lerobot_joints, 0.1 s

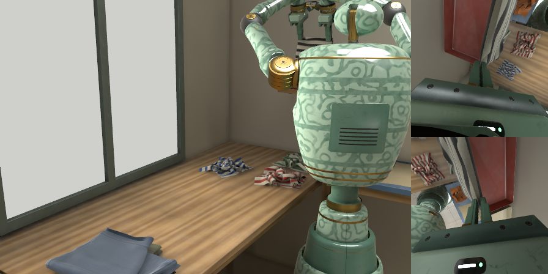R joints 139 -5 -92 59 161 -136 49, 464 32 626, 31 -15 -94, 85 -39 35, 7. L joints 133 29 -88 76 151 -122 -21, 522 152 630, 31 -14 -94, -86 39 -34, 3. Torso joints 354. Base. Camera -1580 293 685, 96 14 -25, 14 -99 -1
{"right_j1.pos": 139.4, "right_j2.pos": -5.2, "right_j3.pos": -91.9, "right_j4.pos": 59.2, "right_j5.pos": 160.6, "right_j6.pos": -135.7, "right_j7.pos": 49.4, "right_grip.pos": 7, "left_j1.pos": 132.9, "left_j2.pos": 29.3, "left_j3.pos": -87.6, "left_j4.pos": 75.8, "left_j5.pos": 150.8, "left_j6.pos": -122.4, "left_j7.pos": -21.0, "left_grip.pos": 3, "t1.pos": 354.1, "forward.pos": 0.0, "left.pos": 0.0, "turn_left.pos": 0.0}

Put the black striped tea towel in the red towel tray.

{"right_j1.pos": 138.5, "right_j2.pos": -5.7, "right_j3.pos": -91.7, "right_j4.pos": 57.6, "right_j5.pos": 159.3, "right_j6.pos": -135.8, "right_j7.pos": 48.3, "right_grip.pos": 4, "left_j1.pos": 132.0, "left_j2.pos": 28.5, "left_j3.pos": -87.3, "left_j4.pos": 74.1, "left_j5.pos": 149.6, "left_j6.pos": -122.2, "left_j7.pos": -22.2, "left_grip.pos": 0, "t1.pos": 354.1, "forward.pos": 0.0, "left.pos": 0.0, "turn_left.pos": 0.0}
